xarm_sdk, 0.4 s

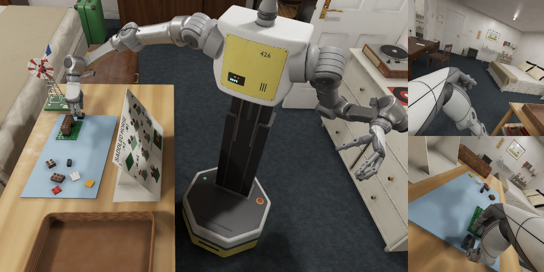R 233 -797 53, 1 0 -100, 92 40 0, 40, tips 14 22 134, 26 79 135, 7 78 135, -11 44 71. L 247 405 359, 50 -63 -59, -81 -59 -6, 104, tips 9 10 133, 25 -112 135, 6 -113 135, -11 -113 131. Camera 1012 178 1066, -65 -24 -72, -41 91 7
right.set_servo_cartesian([233.1, -796.8, 53.0, 179.8, 0.2, 113.7])
right.set_gripper_position(331)
right.move_thumb(13.9, 22.2, 133.9)
right.move_index(25.8, 79.2, 135.2)
right.move_middle(6.9, 78.3, 135.2)
right.move_ring(-10.7, 43.6, 70.8)
left.set_servo_cartesian([247.4, 404.9, 359.1, -173.9, -53.5, -58.8])
left.set_gripper_position(850)
left.move_thumb(8.8, 9.9, 133.1)
left.move_index(24.9, -112.4, 134.9)
left.move_middle(6.5, -112.6, 135.3)
left.move_ring(-11.4, -113.2, 131.3)

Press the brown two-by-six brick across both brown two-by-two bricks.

right.set_servo_cartesian([235.5, -798.3, 49.2, 179.8, 0.1, 113.3])
right.set_gripper_position(332)
right.move_thumb(14.2, 21.6, 134.0)
right.move_index(25.8, 79.7, 135.0)
right.move_middle(6.8, 79.1, 134.6)
right.move_ring(-10.7, 43.6, 70.9)
left.set_servo_cartesian([247.1, 405.1, 359.0, -173.9, -53.5, -58.7])
